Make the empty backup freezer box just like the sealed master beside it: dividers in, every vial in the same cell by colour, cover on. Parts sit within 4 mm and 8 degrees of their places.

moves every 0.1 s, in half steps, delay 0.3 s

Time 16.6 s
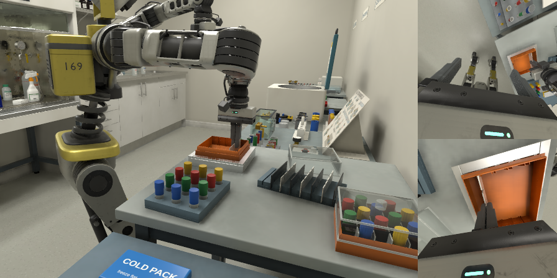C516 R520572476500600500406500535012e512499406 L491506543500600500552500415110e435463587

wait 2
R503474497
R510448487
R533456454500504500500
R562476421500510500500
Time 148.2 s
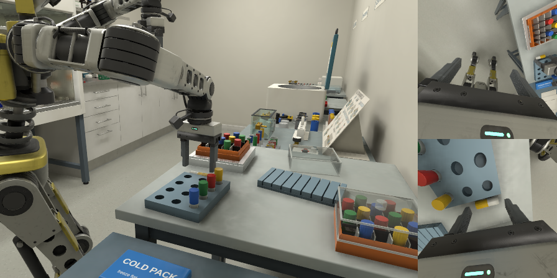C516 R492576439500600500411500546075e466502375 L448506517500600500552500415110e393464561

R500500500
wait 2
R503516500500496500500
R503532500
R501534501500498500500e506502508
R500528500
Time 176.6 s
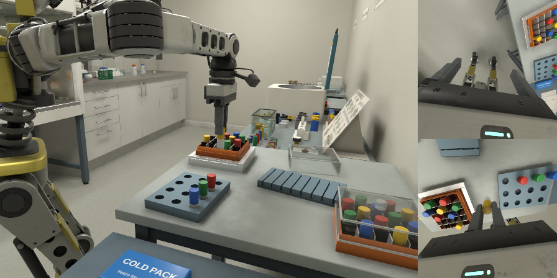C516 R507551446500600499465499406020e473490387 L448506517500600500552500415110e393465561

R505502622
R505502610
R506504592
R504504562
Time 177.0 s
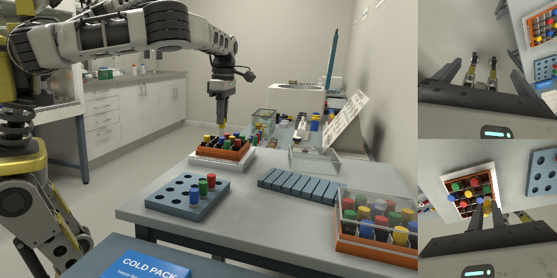C516 R509551474500600499465499406020e479488413 L448506517500600500552500415110e393465561

R501504537
R500502517
R501502504
hold
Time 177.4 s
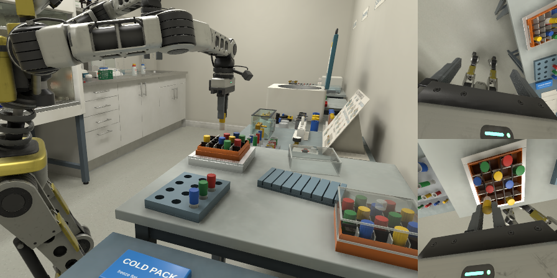C516 R510552493500600500465500406020e478490428 L448506517500600500552500415110e393465561

R501500499
hold
hold
R500518500
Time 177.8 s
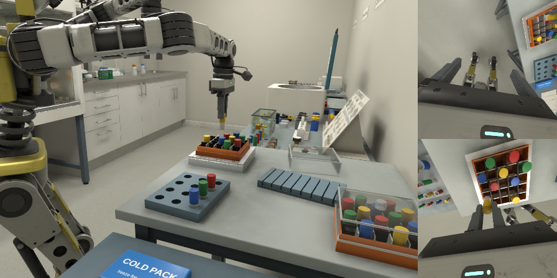C516 R510552493500600500465500406020e478490429 L448506517500600500552500415110e393465561

R501538501
R501542501
R500536500
R500538500
R500540500
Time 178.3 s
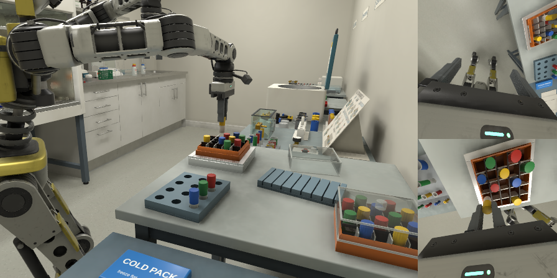C516 R510558493500600500465500406020e478493429 L448506517500600500552500415110e393465561

R500532500
R500520500
R500510500
R500504500500498500512
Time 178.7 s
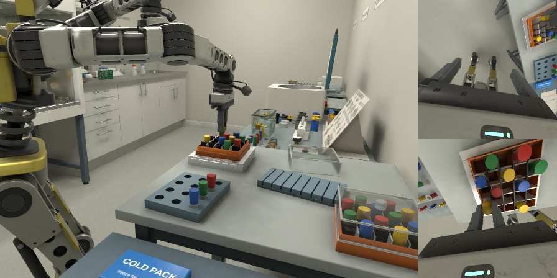C516 R510566493500600500465500406020e479497430 L448506517500600500552500415110e393465561

hold
hold
hold
hold
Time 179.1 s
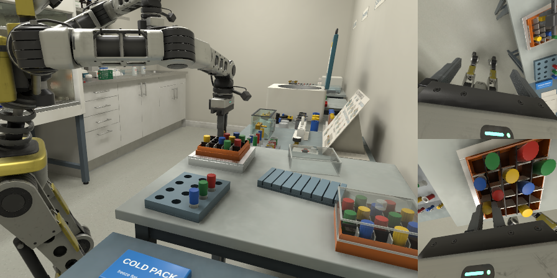C516 R510567493500600500466500406032e479498430 L448506517500600500552500415110e393465561

hold
R500474497
R497450486
R492456445
R488476403
R486490381e496482380
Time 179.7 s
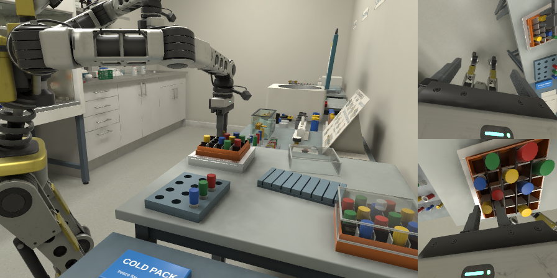C516 R510564493500600500466500406032e479495428 L448506517500600500552500415110e393465561

R484498376e485486377
R482500377
R482500374
R483502373
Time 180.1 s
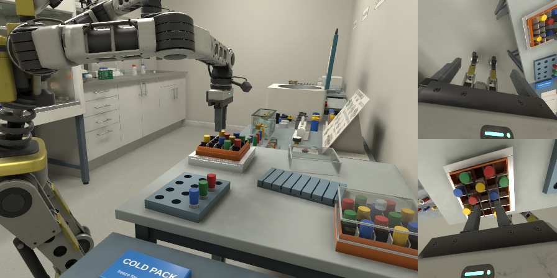C516 R507559472501600500466500406032e478491403 L448506517500600500552500415110e393465561

R484502376
R484500376
R484502376
R484506379
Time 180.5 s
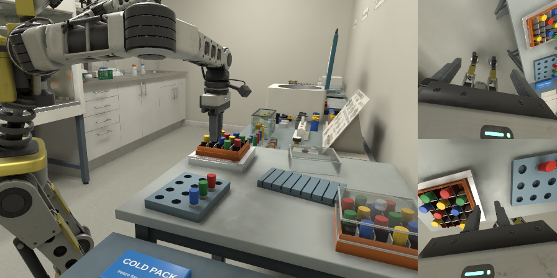C516 R503559444500600500466500406032e468493378 L448506517500600500552500415110e393465561

R484512381
R487522398
R490530421
R493528452
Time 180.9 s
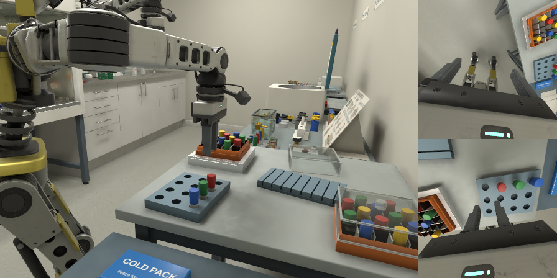C516 R499560417500600500466500406032e451500359 L448506517500600500552500415110e393465561

R497524480
R500514494
hold
hold
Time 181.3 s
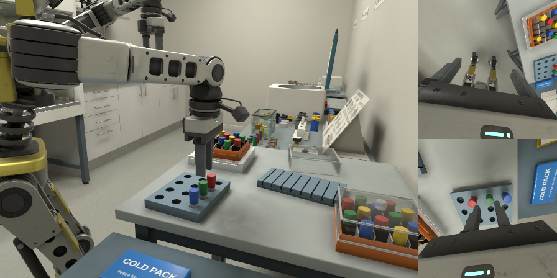C516 R496566402500600500466500406032e443502354 L448506517500600500552500415110e393465561

R500500500
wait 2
R500514500
R499528501
R499530501
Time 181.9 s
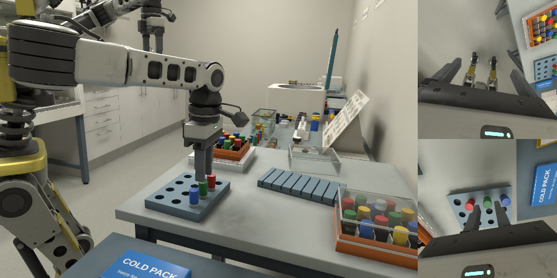C516 R496567402500600500466500406032e443502354 L448506517500600500552500415110e392465561

R500524500
R500514500
R500506500
hold
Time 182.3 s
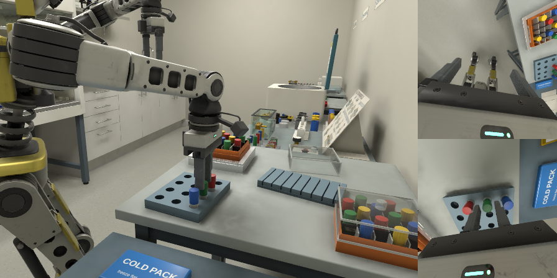C516 R496573402500600500466500406032e444502354 L448506517500600500552500415110e393465561

hold
R500500500500500500481
hold
hold
hold
